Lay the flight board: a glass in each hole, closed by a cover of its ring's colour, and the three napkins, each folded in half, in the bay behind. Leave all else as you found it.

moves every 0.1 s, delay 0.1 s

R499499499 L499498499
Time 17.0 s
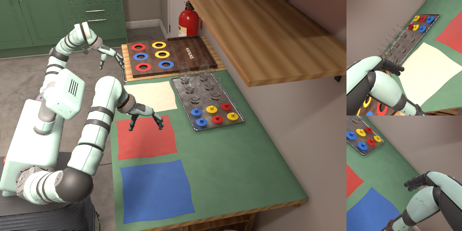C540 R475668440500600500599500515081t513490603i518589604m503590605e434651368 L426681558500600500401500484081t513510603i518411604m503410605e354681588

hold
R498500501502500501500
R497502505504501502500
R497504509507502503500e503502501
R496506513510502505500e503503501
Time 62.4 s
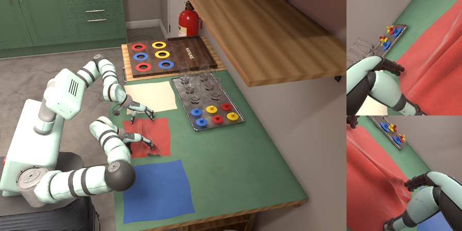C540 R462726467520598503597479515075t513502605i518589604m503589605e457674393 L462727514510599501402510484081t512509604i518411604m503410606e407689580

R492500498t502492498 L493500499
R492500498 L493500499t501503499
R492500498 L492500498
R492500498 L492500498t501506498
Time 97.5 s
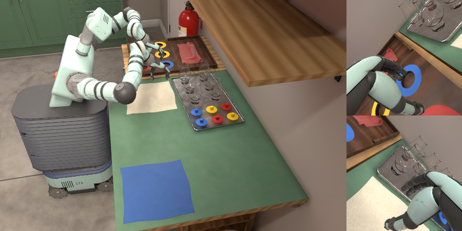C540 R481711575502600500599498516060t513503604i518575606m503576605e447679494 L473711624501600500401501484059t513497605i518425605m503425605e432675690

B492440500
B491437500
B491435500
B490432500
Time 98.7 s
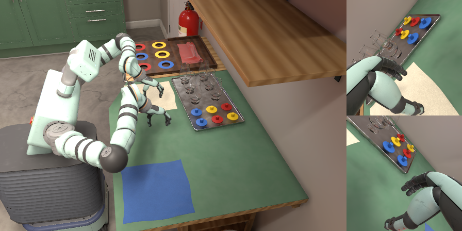C540 R482711484502600500599498516060t513503604i518575606m503576605e448679402 L474711533501600500401501484059t513497605i518425605m503425605e433674598

B490432500
B490434500
B491436499
B491438500
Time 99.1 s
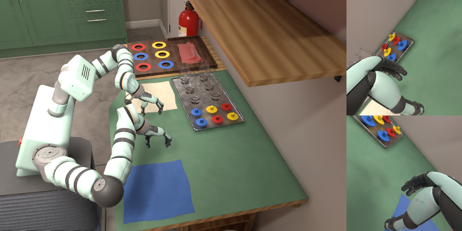C540 R483711453502600500599498516060t513503604i518575606m503576605e449679372 L475711502501600501401501484059t513497605i518425605m503425605e434674568

B492442500
B492445500
B493449500
B493453500
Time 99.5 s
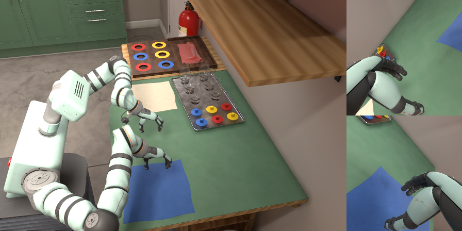C540 R483711427502600500599498516060t513503604i518575606m503576605e449680347 L475711476501600501401501484059t513497605i518425605m503425605e434675543

B494457500
B495462500
B496467500
B496471500
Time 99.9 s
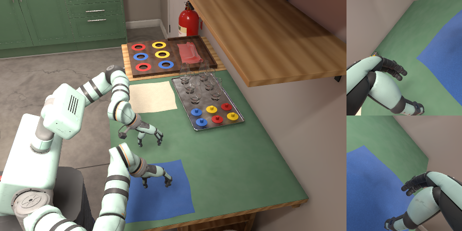C540 R483711408502600500599498516060t513503604i518575606m503576605e449679330 L475711458501600501401501484059t513497605i518425605m503425605e434675525

B496476500
B497482500
B498487500
B499493500
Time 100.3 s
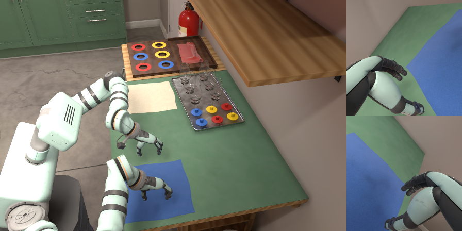C540 R483711399502600500599498516060t513503604i518575606m503576605e449679321 L475711448501600501401502484059t513497605i518425605m503425605e434675517

hold
hold
hold
hold
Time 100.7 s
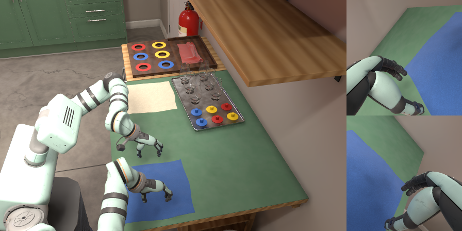C540 R483711398502600500599498516060t513503604i518575606m503576605e449679321 L475711447501600500401501484059t513497605i518425605m503425605e434675516

hold
hold
hold
R500506499 L499506500
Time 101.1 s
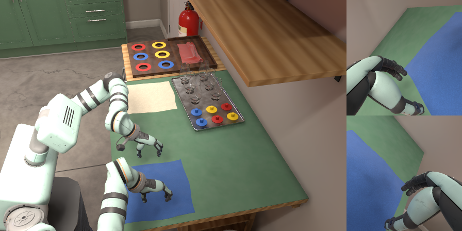C540 R483711398502600500599498515060t513503604i518575606m503576605e449679321 L475711447501600500401501484059t513497605i518425605m503425605e434674516

R501514496 L500514499
R502518495 L501518498
R502517495 L501517497
R501516496500499500500 L500517498
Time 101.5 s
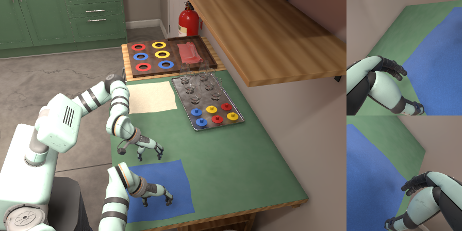C540 R484718396502600500599498516060t513503604i518575606m503576605e449684318 L476718446501600501401501484059t513497605i518425605m503425605e436679516

R501515496 L500516499500499500500
R500511498 L500511499
R499507500 L499506499
R499504500 L499504500
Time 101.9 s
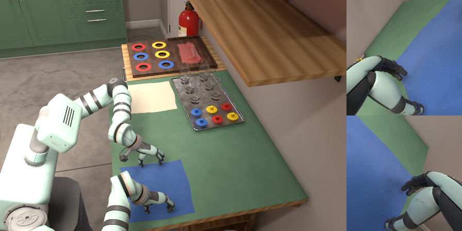C540 R485724395502600500599498516060t513503604i518575606m503576605e448687317 L476724446501600501401501484059t513497605i518425605m503425605e437682515

R499504500 L499504501
R499504501 L499504501
R499503501 L499504500
R499503500 L499504500
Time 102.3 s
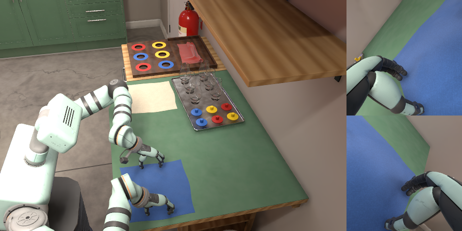C540 R485727395502600500599498516060t513503604i518575606m503576605e448688317 L476727446501600501401501484059t513497605i518425605m503425605e438683515

R499504500 L498503500
L498503500m501499500
hold
Rt500501500i499499500m501498500 Lt500499500
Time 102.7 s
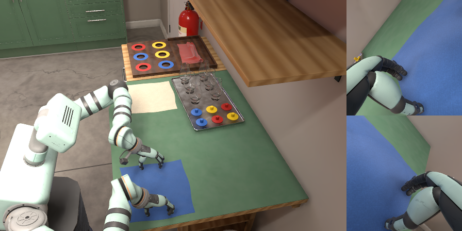C540 R485728395502600500599498516059t513504604i518575606m503576605e449688317 L476728446501600500401501483059t513496604i518425605m503424605e438684515

R499503500500500500500t500506500i499497500 Lt500499500i500501500m500501500
Rt501512500i499494500m500496500 Lt500499500m500502500
Rt501515500i500492500m500495500 Lt501500500
Rt501516499i500493500m500493500 Lt500498500i500502500m500503500
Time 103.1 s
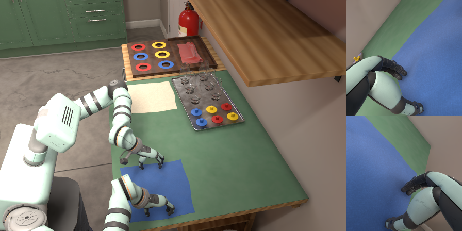C540 R485728395501600500599499516056t513505604i517571606m503576605e449688317 L476728446501600500401501483058t513496604i518425605m503424605e438684515

Rt501518499i500493500m500493500 Lt500493500i499504500m500502500
Rt501514499i500496500 Lt501487500i499508500m500504500
Rt501511500m500495500 Lt501481499i499511500m500507500
Rt501509500
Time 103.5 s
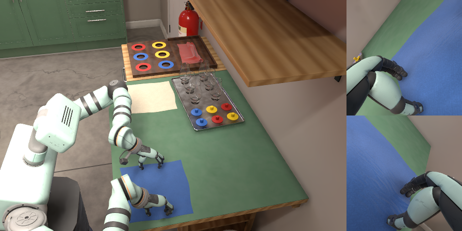C540 R484728395501600500599499516046t513510604i517567606m503570605e449688317 L476728446501600500401501484052t512493604i517430605m503427605e438684515

Rt500506500i500500499m500498500 Lt501482498i500509499m500506499
Rt500501500i500503500m500501500 Lt501487499m500505500
Rt500498500i500505500m500502500 Lt501491499i500504499
Rt500498500 Lt501493499i500501500
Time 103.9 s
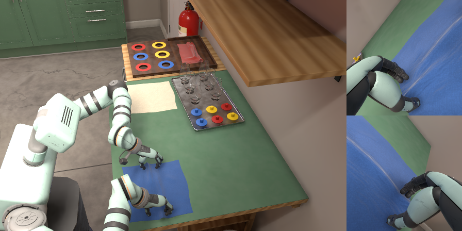C540 R485728395501600500599499516047t513509604i517569605m503569605e449688317 L475728445501600500401501484038t512486604i517438605m503434605e438684515

Rt500498500m500503500 Lt501494499
Rt500499500i500501500m500501500 Lt501495500
Lt501497500i500497500m500500501
Ri501500500 Lt500501501i500494501m500498501
Lt500504500i500493500m500496500
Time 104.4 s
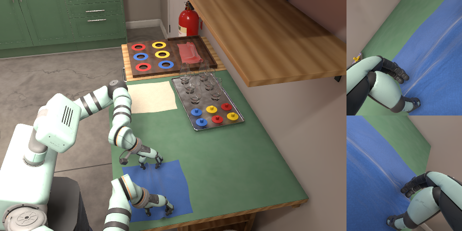C540 R485728395501600500599499516049t512508604i517570605m503570605e449688317 L476728446501600500401501484039t512487604i517437605m503434605e438684515

Rm501501501 Lm500495500
Lt501504500i501496500m500495500
Rt500501501i500501500 Lt501504500
Lt501505501m501496501
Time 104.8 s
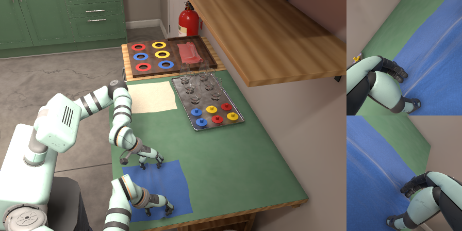C540 R485728395501600500599499516049t513508605i518570605m504570605e449688317 L476728446501600500401501484046t512489604i518430605m503431605e438684515

Rt500501500m500501500 Lt501504501i500501500m501498501
Rt500507500i500495500m500498500 Lm500499501
Rt501513498i500491499m500496499
Rt501518498i499489499m500494499
Rt501519497i499491499m500493499 Lt500501500i500502500m500502500
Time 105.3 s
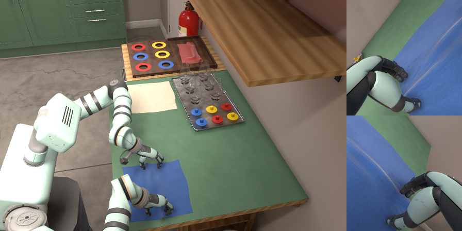C540 R484728395501600500599499516042t512510604i518562605m504567605e449688317 L476728446501600500401501484045t513489605i518431605m504430605e438684515

Ri500494499m500494499 Lt500496500i500504500
Rt501513499i500498500m500496500 Lt501489498i500508499m500505499
Rt501508499 Lt501483497i500510499m500507499
Rt501506500i500501501 Lt501483497i500509499m500507499
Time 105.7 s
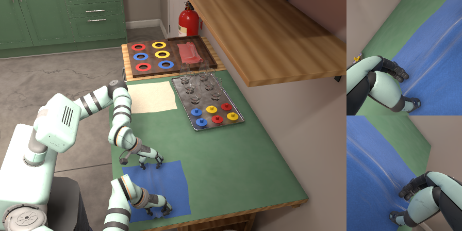C540 R484728395501600500599499516030t513517604i517557604m504562604e449688317 L476728446501600500401501484036t512485604i518439604m504434605e438684515

Rt500504500i500502501m500500501 Lm500505500
Rt500500501i500505501m500502501 Lt501493499i500502500m500504500
Rt500497500i500507500m500504500 Lt500500501
Ri500507500m500504500 Lt500503502i500499501m500503501
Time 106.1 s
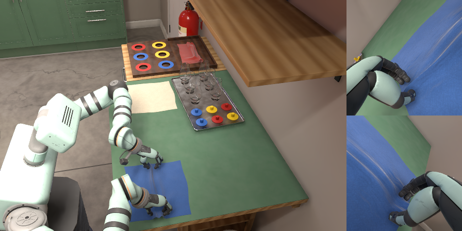C540 R485728395501600500599499516034t513515604i517562605m504562605e449688317 L476728446502600500401502484020t513473602i518444604m504438604e438684515

Rt500497500m500504500 Lt500504502i500498501
Rt500499500i501501500m500501500
Rm500500501 Lt499506501i500497500m500501500
Rt500499501 Lt499509501i500495500m500499500
Rt500504500i500498500 Lt499512501i500494500m500498500
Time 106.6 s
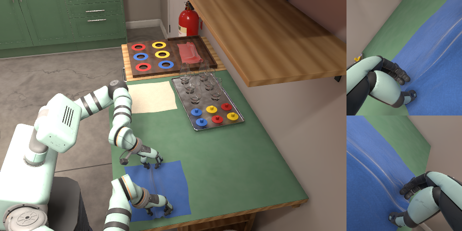C540 R485728395501600500599499516038t513514604i518565605m504564605e449688317 L476728446502600501401502484022t513474603i518441605m504438605e438684515

Rt501509499i499494499m500498499 Lt499512502i500494501
Rt501514498i499491499m500496499 Lt499513502i500495501m500498501
Rt501512498i500494499m500496499 Lt500514502m500498501
Rt501509499i500498500 Lt500514501m500498501
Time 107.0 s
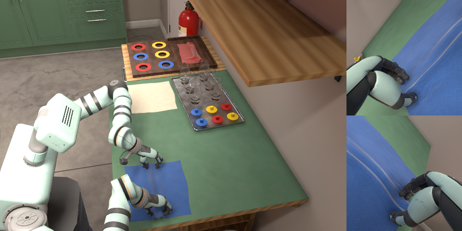C540 R484728395501600500599499516030t513517604i517557604m504561604e448688317 L476728446502600500401502484029t513479604i518436605m504437605e438684515

Rt500506499i500501500 Lt500515500i500497500
Rt500505500i500502501m500500501 Lt500515500i500498500m499498500
Rt500504500i500502501 Li499500500m499499500
Rt500503500i500502501 Lt500505501
